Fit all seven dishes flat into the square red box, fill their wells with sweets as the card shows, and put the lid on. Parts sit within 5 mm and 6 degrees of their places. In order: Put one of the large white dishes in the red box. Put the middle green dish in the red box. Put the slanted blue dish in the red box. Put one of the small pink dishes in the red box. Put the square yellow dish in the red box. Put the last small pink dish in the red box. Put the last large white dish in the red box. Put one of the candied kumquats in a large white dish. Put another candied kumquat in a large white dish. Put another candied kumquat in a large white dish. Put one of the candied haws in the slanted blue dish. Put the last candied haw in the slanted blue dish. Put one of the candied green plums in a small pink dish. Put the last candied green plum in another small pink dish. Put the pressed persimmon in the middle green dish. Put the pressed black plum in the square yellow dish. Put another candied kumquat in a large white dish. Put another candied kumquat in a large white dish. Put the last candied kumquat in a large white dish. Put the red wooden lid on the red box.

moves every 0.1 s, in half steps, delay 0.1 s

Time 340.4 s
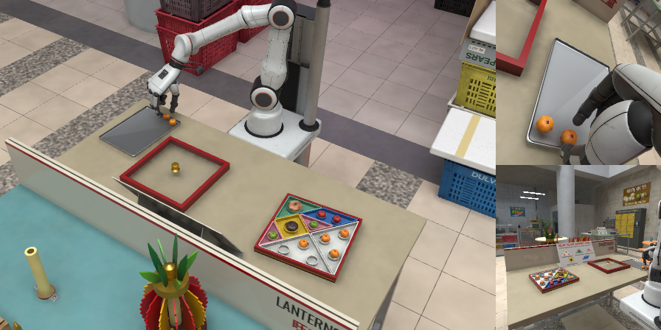C541 R423823707500600500421500438017t522539677i522593679m509562605r486557594l470556585e537714715

R500512500t500505500i500495500
Rt500501500i500499500
Rt500504499i500496499m500500499r500500499l500500499
Rt500508498i501492498m500500496r500500496l500500496
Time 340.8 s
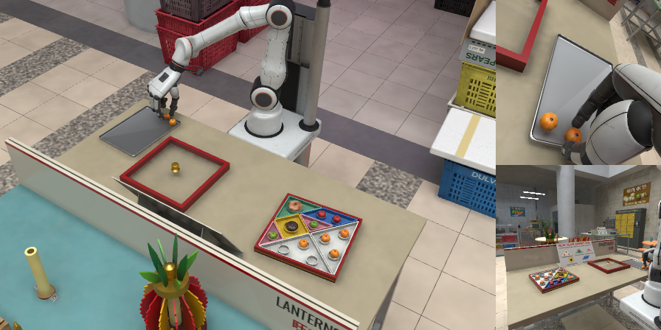C541 R423825707500600500421500438011t521542677i522588678m509562605r486557594l470556585e536714715

Rt501510497i502490497m500499495l501500496
R500498500t501510497m500500495r500500496l501501496
R500494500t501511497i502489497m500500495r500500496l501501496
R500486500i501490497m500500496r500500496
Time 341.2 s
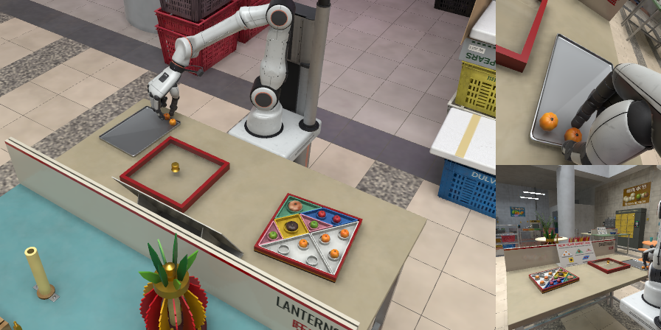C541 R423825707500600500421500438010t521543677i523586678m509562600r486557589l470557580e536714715

R500476500m500500496r500501496l500501497
R500464500m500500496r500501496l500501497
R500460500m500500496r500501496l500501497
R500472500m500500496r499501496l500501497
